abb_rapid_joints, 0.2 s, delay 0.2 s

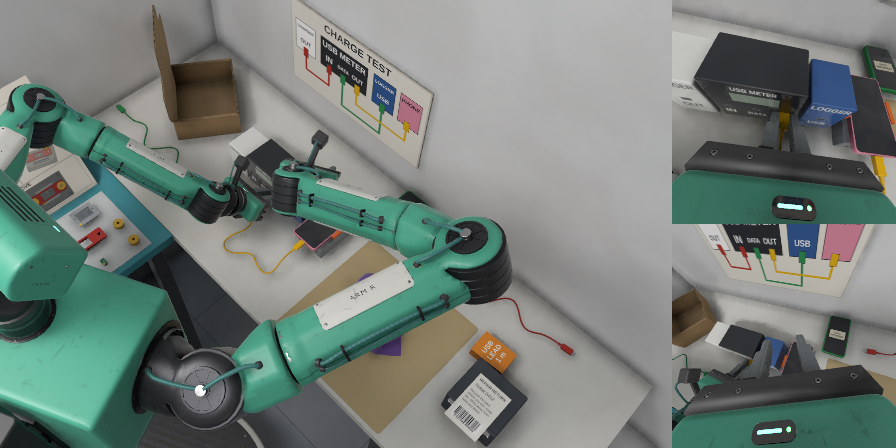R joints 114 49 -125 127 37 -63 -83, 611 -218 249, 77 1 -64, 1 -100 0, 36. L joints 82 12 -117 96 19 -51 -84, 638 -81 51, 68 -35 -64, -45 -89 0, 15. Torso joints 686. Base. Camera -152 -484 1301, 52 15 -84, 32 -95 2
T_ROB_R: MoveAbsJ [114.0,48.7,-125.2,127.1,37.1,-62.7,-82.7], vmax, fine, tool0;
T_ROB_R: g_MoveTo 35.8;
T_ROB_L: MoveAbsJ [82.2,12.3,-117.2,95.5,18.6,-51.1,-84.0], vmax, fine, tool0;
T_ROB_L: g_MoveTo 14.8;
Set_torso [686.1];
Set_base [0.0,0.0,0.0];

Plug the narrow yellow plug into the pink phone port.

T_ROB_R: MoveAbsJ [113.9,48.7,-125.2,127.0,37.1,-62.7,-82.8], vmax, fine, tool0;
T_ROB_L: MoveAbsJ [82.2,12.4,-117.2,95.8,18.6,-51.2,-84.0], vmax, fine, tool0;
T_ROB_L: g_MoveTo 27.9;
Set_base [-0.2,0.1,0.0];
